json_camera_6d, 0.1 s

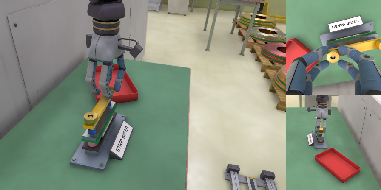R -93 -18 586, -7 84 54, -40 47 -79, 21, tips 19 -18 147, 18 19 147, -18 19 146, -18 -18 147. Base. Camera 433, 6 -84 -54
{"arm": {"position": [-0.093, -0.018, 0.586], "rotation": [0.916, 0.270, -0.297, -0.395, 0.471, -0.788], "gripper": 0.021, "thumb": [0.019, -0.018, 0.147], "index": [0.018, 0.019, 0.147], "middle": [-0.018, 0.019, 0.146], "ring": [-0.018, -0.018, 0.147]}, "base": [0.000, 0.000, 0.000]}

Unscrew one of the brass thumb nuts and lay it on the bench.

{"arm": {"position": [-0.093, -0.018, 0.586], "rotation": [0.617, 0.456, -0.642, -0.784, 0.286, -0.550], "gripper": 0.021, "thumb": [0.019, -0.019, 0.147], "index": [0.018, 0.019, 0.146], "middle": [-0.018, 0.019, 0.146], "ring": [-0.018, -0.019, 0.147]}, "base": [0.000, 0.000, 0.000]}
